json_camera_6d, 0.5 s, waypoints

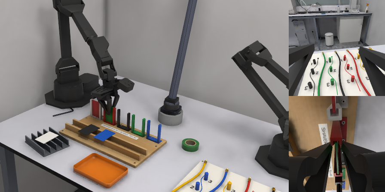R -131 61 1416, 7 94 35, 55 -32 77, 14. L 426 128 1024, -68 37 -63, -73 -25 64, 66. Camera 720, 5 -91 -42
{"right": {"position": [-0.131, 0.061, 1.416], "rotation": [-0.831, -0.139, 0.538, 0.552, -0.324, 0.768], "gripper": 0.014}, "left": {"position": [0.426, 0.128, 1.024], "rotation": [-0.076, -0.896, -0.438, -0.727, -0.251, 0.639], "gripper": 0.066}}

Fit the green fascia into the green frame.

{"right": {"position": [-0.132, 0.064, 1.418], "rotation": [-0.827, -0.145, 0.543, 0.558, -0.324, 0.764], "gripper": 0.000}, "left": {"position": [0.426, 0.128, 1.024], "rotation": [-0.076, -0.895, -0.439, -0.728, -0.251, 0.638], "gripper": 0.066}}
